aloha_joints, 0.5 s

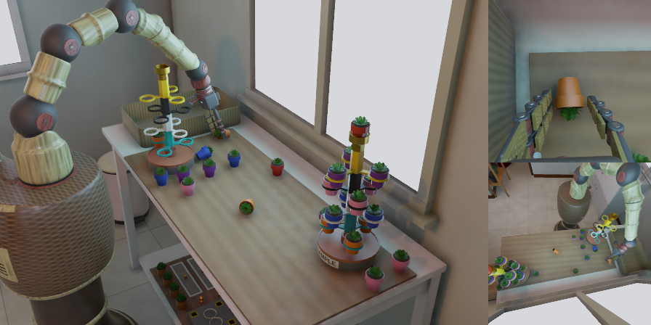R joints 2 35 35 66 -20 33 36, 760 -76 46, 19 -19 -96, -39 -91 11, 57. Torso joints 236. Base. Camera -667 -1322 992, 68 53 -50, 61 -79 -2
[0.034, 0.618, 0.609, 1.149, -0.347, 0.582, 0.630, 0.43, 0.236, 0.000, 0.000, 0.000]

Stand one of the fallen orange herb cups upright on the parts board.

[0.033, 0.614, 0.607, 1.151, -0.346, 0.587, 0.628, 0.33, 0.236, 0.000, 0.000, 0.000]
